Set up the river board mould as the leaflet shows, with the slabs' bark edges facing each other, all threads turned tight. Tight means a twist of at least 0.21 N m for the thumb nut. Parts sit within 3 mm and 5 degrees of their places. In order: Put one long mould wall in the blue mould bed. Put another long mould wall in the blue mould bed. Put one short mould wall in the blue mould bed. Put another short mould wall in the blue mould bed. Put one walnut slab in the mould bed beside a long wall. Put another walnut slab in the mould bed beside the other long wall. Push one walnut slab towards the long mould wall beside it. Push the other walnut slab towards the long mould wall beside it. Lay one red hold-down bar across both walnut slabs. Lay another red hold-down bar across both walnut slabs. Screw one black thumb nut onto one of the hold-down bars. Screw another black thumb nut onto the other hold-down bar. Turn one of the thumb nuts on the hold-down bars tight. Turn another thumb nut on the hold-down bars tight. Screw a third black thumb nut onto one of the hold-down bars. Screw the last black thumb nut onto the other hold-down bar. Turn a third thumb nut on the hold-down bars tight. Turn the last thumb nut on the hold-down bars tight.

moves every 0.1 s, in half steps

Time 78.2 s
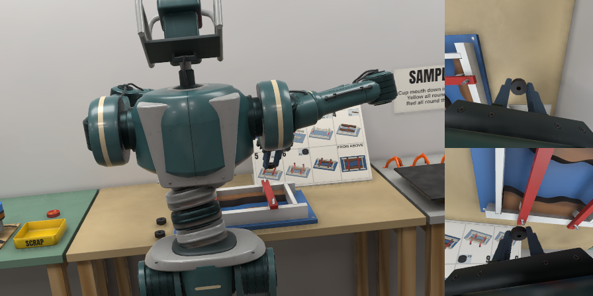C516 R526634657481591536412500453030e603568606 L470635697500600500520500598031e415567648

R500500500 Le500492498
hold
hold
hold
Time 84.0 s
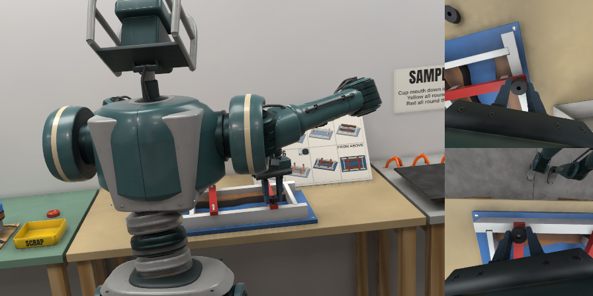C516 R524647611500600501405500470030e581566570 L476646660500600500538500592031e414572622

L500510500
L500510500
R498500500500508500500 L500508500502508500500
R498500500500546500500 L500506500500544500500
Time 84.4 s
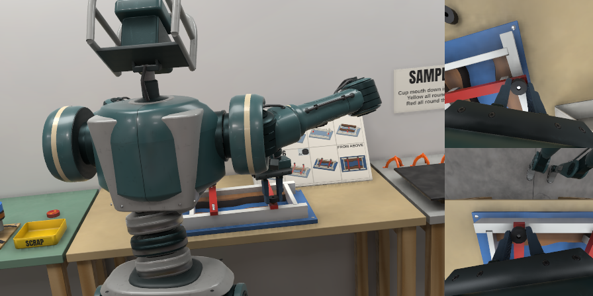C516 R524647611500600501403500475030e581566570 L476647660500600500543500590031e414573622

R498500500500586500500 L500506500500584500500
R498500498500610500500e500502500 L500506500500606500500
R498500498500616502500 L500506500500612500500
R498500498500614502500 L500506500500612498500
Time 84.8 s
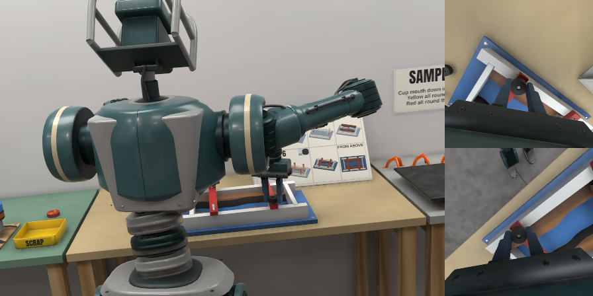C516 R524647611500600501413499549030e581567569 L476647660499600501593500537031e414574622

R498500498500616502500e502502498 L500506500500612498500
R498500498498616502500 L498506500500612500500
R496500500498616502500 L498506500500612500500
R496500500500616502500e500502500 L498506498500612498500
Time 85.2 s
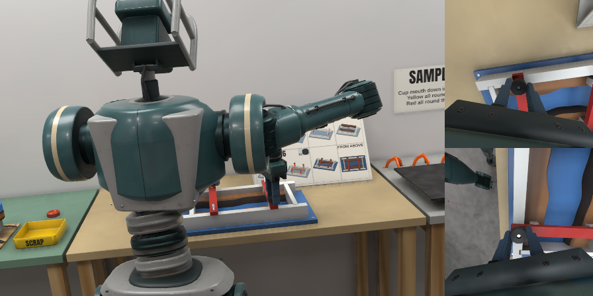C516 R524647611500600500478500598030e581567569 L476647660499600501591501459031e414575622

R496500500500616502500 L498506498500612500500
R496500500500614502500 L498506498500612500500
R496500500500614502500 L498506500498612500500
R496500500500614502500e502502498 L496506500498610500500
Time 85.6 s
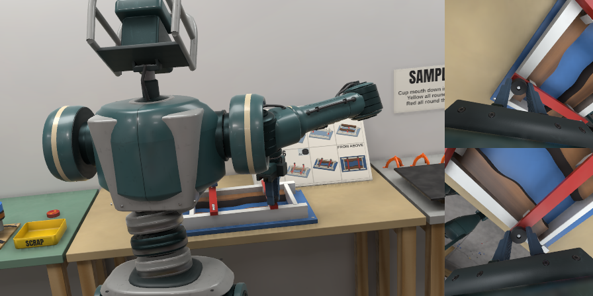C516 R524647611500600500556500583030e581568569 L476647660500600501534501406031e413577622

R496500500500616502500 L496506500500610500500
R496500500500616502500 L496506500500612500500
R496500500500616502500e502502498 L496506500500612500500
R496500500500614502500 L496506500500610500500
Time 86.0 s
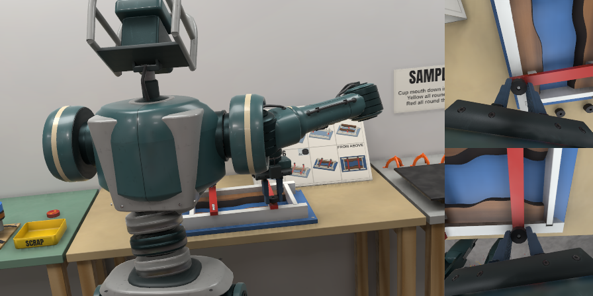C516 R524647611500600501599500514030e581569569 L476647660500600501456501410031e413577622

R496498500500616500500 L496504502500612500500
R496498500500614502500e502502498 L496504502500610500500
R498498500500616502500 L496504502500612500500
R498498500500616502500 L496504502500612500500
